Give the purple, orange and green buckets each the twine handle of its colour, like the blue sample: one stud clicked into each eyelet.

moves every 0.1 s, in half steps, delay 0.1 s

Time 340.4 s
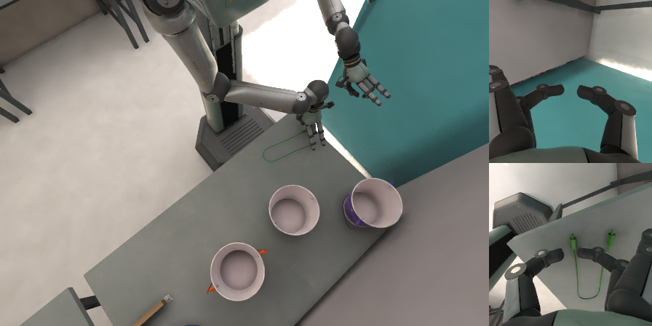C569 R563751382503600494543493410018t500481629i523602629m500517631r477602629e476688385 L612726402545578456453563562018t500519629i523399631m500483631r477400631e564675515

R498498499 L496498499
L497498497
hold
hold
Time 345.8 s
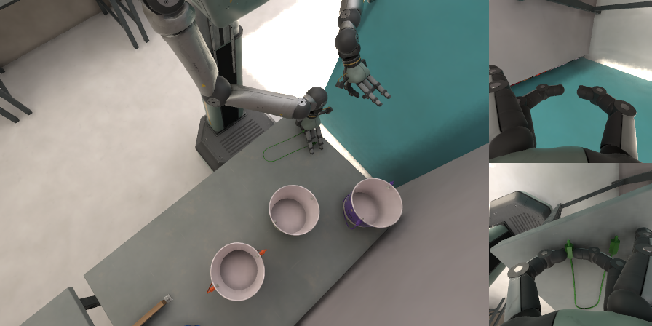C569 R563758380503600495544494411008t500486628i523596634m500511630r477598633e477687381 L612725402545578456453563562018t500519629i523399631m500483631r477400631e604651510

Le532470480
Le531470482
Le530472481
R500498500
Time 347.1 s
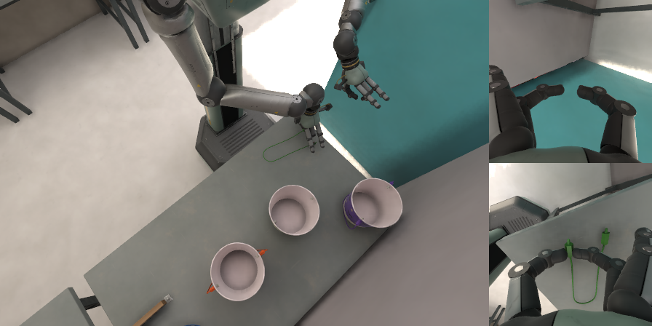C569 R562749379513599492543488411006t500487628i523596634m500510630r477598633e469689382 L609724398545578456453562562018t500519629i523399631m500483631r477400631e607651506

R475440468492498469500t500505498i500499501m500493497 L481496482
R470442464493500468500m500492496 L483496483
R470444461493500468500t500506497i500498501m500491495r500499500 L484494481
R467446459493498471500t500507496i500498501m500490494 L487496484
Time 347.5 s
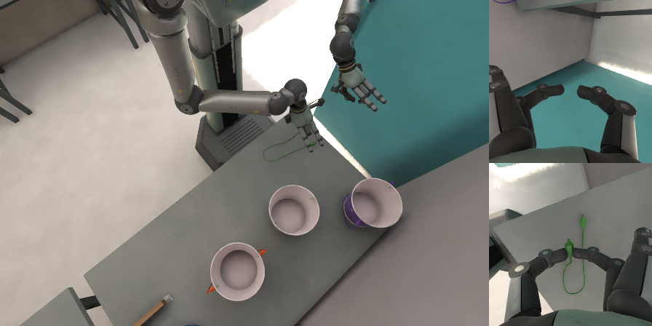C569 R557736371535593487539472412005t500487629i523595635m500510631r477598634e450688371 L606724395545578456453563562018t500519629i523399631m500483631r477400631e606654503

R470448458495498475500e425472434 L489496488
R473452464499500483500i500499501m500488493e446482467 L491496489
R481462470499500492500e474498506 L492496491
R489480482t500508495i500499501m500486492r500504497e490506515 L497498495
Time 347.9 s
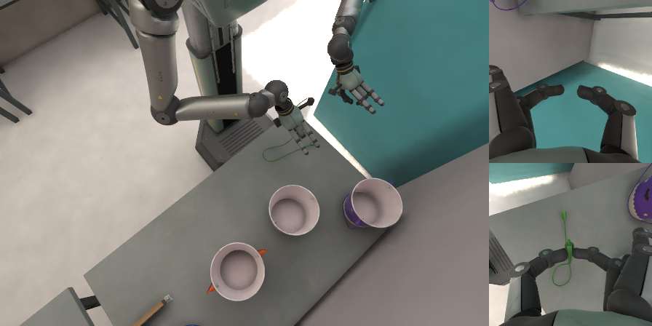C569 R551726363548587485536465413005t500487628i523594636m500510631r477593637e439685363 L604723392545578456453563562018t500519629i523399631m500483631r477400631e605656501

hold
Rt500509495i500498501m500485491r500503497
hold
Rt500510494i500498501m500484490r500501499
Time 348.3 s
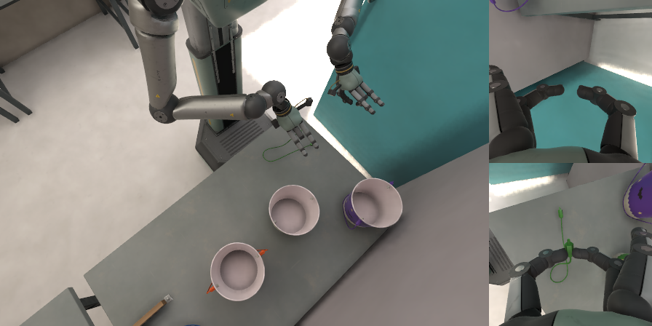C569 R550725363548587485536465413005t500487629i523592637m500510631r477593637e438685364 L604723392545578456453563562018t500519629i523399631m500483631r477400631e605657500

Rt500511493m500483489
R504500501
R507502501i500499501m500482488r500503498
Rt500512493m500481487
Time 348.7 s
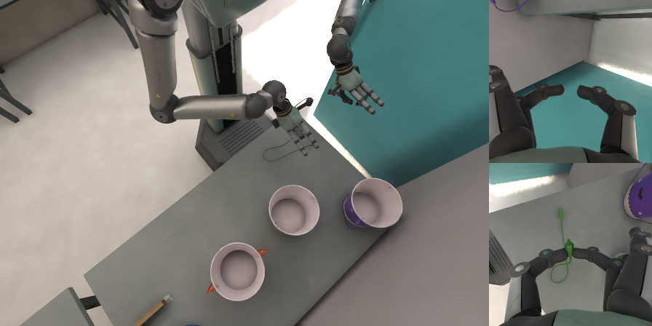C569 R551725363548587485536465413005t500487629i523591638m500510631r477593637e439685364 L604723392545578456453563562018t500519629i523399631m500483631r477400631e605657500

hold
Rt500513492i500498501m500480486r500501499
Rt500513491i500498501m500479485
hold
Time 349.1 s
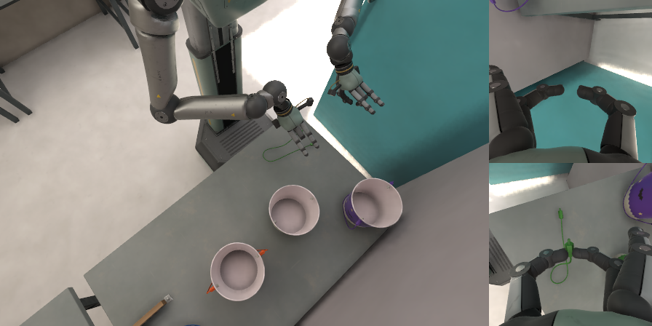C569 R551726363548587485536465413004t500488629i523589639m500510631r477594636e439685364 L604723392545578456453563562018t500519629i523399631m500483631r477400631e605657500

Rt500514491i500499501m500478484r500498502 B500499500
Rt500514490i500499501m500477483r500496502 B500491500
B499478500
Rt500515489i500498501m500476481r500497502 B499462500
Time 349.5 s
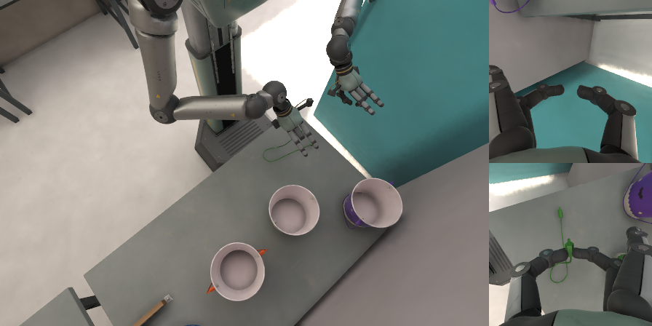C569 R549726361547587485536465413004t500488629i523588640m500510631r477591638e436685362 L602724390545578456452562562018t500519629i523399631m500483631r477400631e602657498

Rm500475481r500495503 B498451500
B498445499
Rt500516488i500499501m500474479 B498444499
B498450500
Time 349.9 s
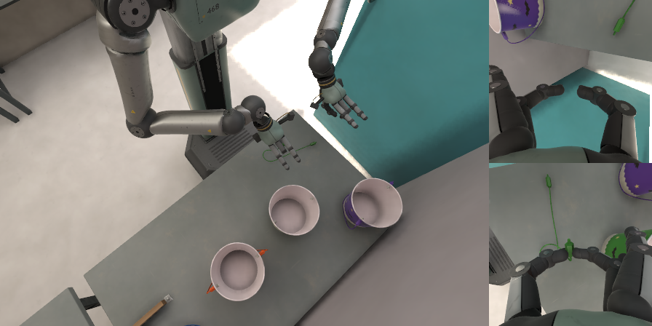C569 R529726345548587485536465413004t500488629i523586641m500510631r477586641e417685348 L581722374545578456453563562018t500519629i523399631m500483631r477400631e584657483

Rt500517488i500498501m500473478r500498501 B498461500
B499476500
Rt500518487m500472477r500498501
Ri500499501m500471476r500498501
